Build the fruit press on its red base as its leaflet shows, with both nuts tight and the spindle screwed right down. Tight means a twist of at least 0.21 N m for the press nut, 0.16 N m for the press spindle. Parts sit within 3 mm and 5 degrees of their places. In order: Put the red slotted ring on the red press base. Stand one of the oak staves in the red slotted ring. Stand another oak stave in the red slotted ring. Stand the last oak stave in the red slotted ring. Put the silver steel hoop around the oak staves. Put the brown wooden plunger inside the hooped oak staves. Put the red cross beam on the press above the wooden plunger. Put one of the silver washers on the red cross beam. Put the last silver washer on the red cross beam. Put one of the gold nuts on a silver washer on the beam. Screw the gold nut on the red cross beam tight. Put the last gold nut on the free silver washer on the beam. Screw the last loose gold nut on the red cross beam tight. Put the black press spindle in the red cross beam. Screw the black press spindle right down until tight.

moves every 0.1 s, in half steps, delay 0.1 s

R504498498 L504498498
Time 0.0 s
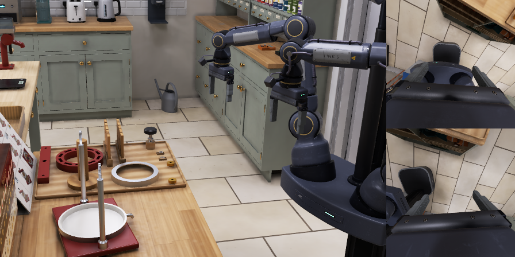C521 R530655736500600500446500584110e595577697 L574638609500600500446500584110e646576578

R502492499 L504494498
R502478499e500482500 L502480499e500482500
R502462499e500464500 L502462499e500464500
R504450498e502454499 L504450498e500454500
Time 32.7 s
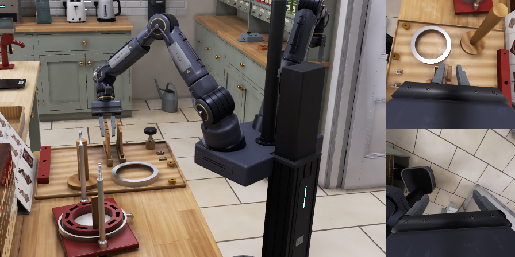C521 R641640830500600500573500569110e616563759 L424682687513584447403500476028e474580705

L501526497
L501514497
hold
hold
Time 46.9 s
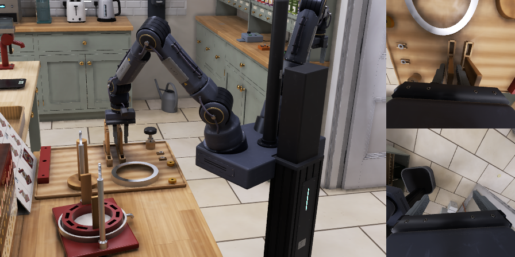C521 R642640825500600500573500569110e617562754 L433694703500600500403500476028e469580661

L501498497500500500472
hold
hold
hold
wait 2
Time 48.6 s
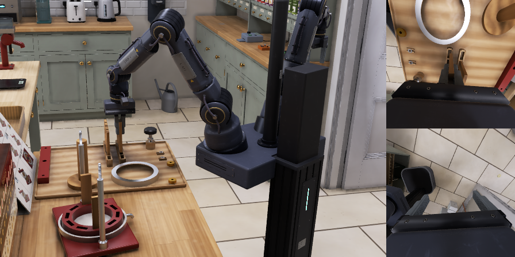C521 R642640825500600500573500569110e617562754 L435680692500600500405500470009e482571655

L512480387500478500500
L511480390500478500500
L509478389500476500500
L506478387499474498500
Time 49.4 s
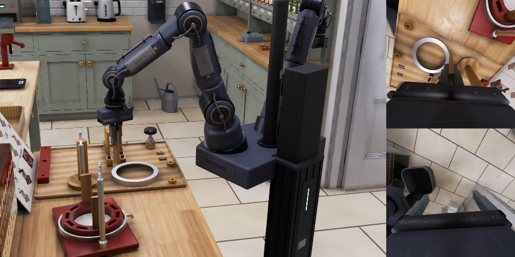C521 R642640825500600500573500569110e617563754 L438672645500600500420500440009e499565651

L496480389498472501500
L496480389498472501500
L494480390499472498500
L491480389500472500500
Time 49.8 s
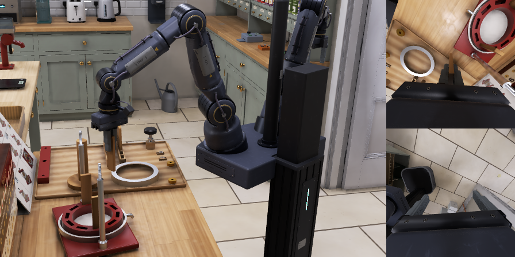C521 R642640825500600500573500569110e617563754 L437667622500600500434500425009e497566649

L490480390500474500500e466524469
L487478389498474501500e465530462
L484478388498474501500
L482480393500476500500
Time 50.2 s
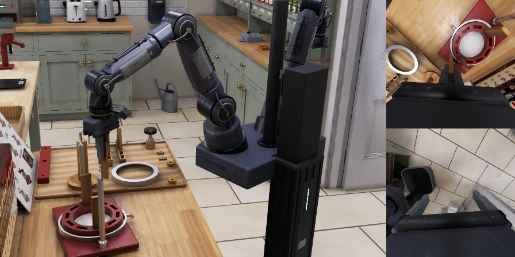C521 R642640825500600500573500569110e617563754 L434663598500600500451501413009e489571643

L481482391500476500500
L479486390498478501500
L478496394498480501500
L480526404498480501500
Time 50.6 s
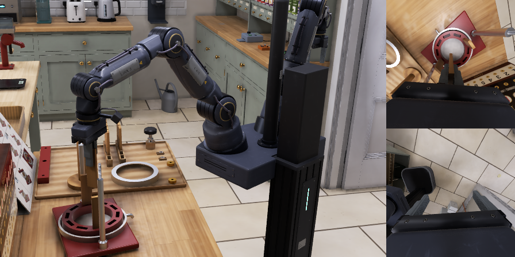C521 R642640825500600500573500569110e617563754 L430659576500600501466501406009e480582633

L484558422498482501500
L489578451498490501500
L495582476498494501500
L499568492
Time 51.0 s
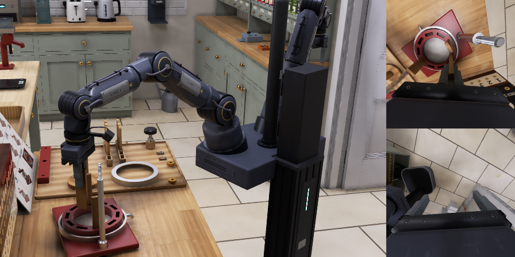C521 R642640825500600500573500569110e617563754 L427669559501600501478501403009e472598621

L500548500
L501524502
hold
hold
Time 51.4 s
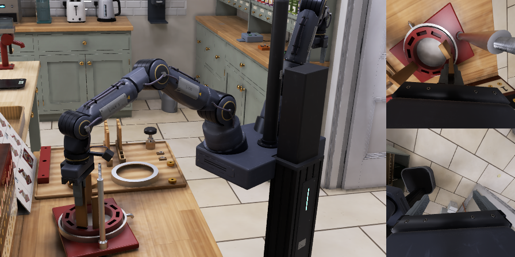C521 R642640825500600500573500569110e617563754 L426681558500600500479500402009e471602620

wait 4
L502498504
hold
hold
hold
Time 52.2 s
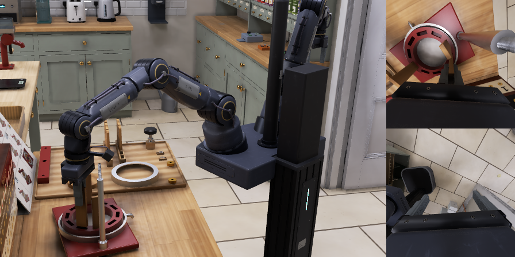C521 R642640825500600500573500569110e617563754 L426681559500600500479500402009e471602620

L502502499
L502506499
L500510500
L500510500
L500510500502500499500
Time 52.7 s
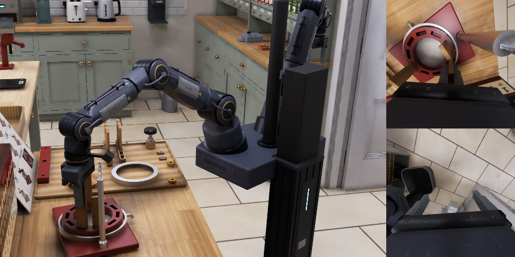C521 R642640825500600500573500569110e617563754 L426682559500600500479500402009e470602620

L500510500
L500510500
L501510502
L503510501
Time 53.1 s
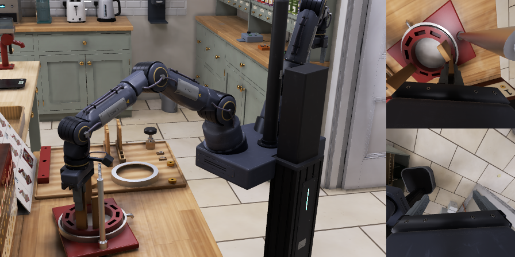C521 R642640825500600500573500569110e617563754 L426685559501600501479501402009e470604619

L503510501
L503510501
L501510502
L501510502
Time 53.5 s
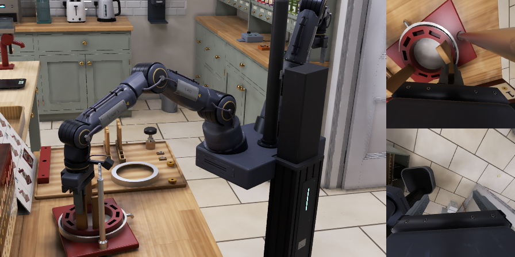C521 R642640825500600500573500569110e617563754 L426687559501600501479501402009e469605619

L501508502
hold
hold
L500498500
hold
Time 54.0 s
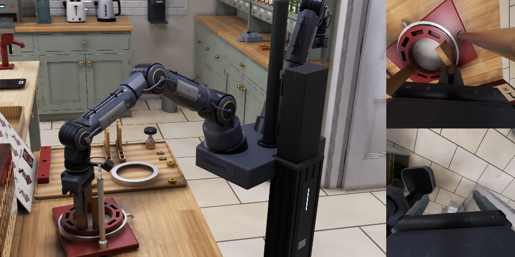C521 R642640825500600500573500569110e617563754 L426688559501600501479501402009e469606619

hold
hold
hold
L503500501498500501515
hold
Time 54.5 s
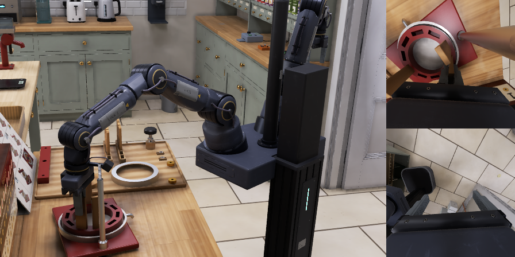C521 R642640825500600500573500569110e617563754 L426688559501600501479501402009e469606618

L500500500500500500500
L500500500
hold
hold
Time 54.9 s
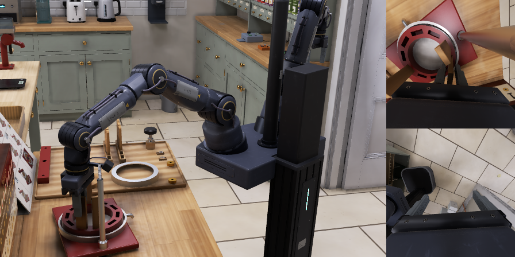C521 R642640825500600500573500569110e617563754 L426688559501600501479501402024e469606619

L503482501
L503458501
L507430506500502500500
L514412518500504500500
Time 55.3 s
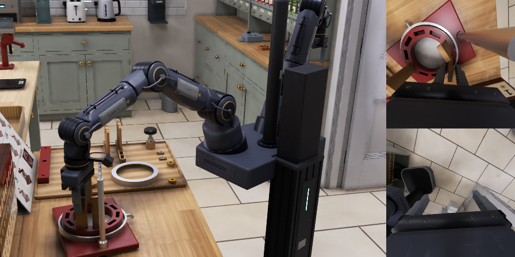C521 R642640825500600500573500569110e617563754 L426683559501600501479501402024e470604619

L526422541500508500500
L539462575500514500500
L543490599500518500500
L534500609500520500500
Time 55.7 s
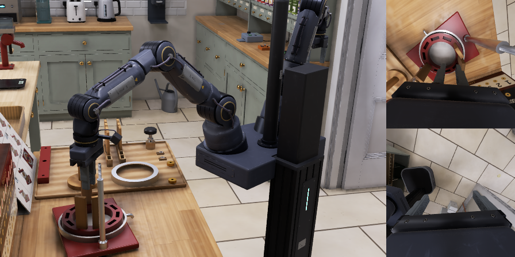C521 R642640825500600500573500569110e617563754 L432671570500600500471500404024e475590627

L521500610502522499500
L512500614502526499500
L505500613502526499504
L500500612500526500500
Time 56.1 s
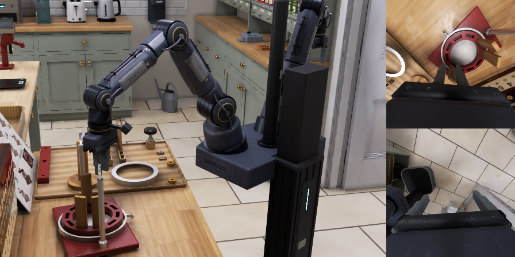C521 R642640825500600500573500569110e617563754 L436671593500600500455500411024e484576640

L496500612500526500500
L493500611502528499500
L490500612502530499500
L487500611500530500500
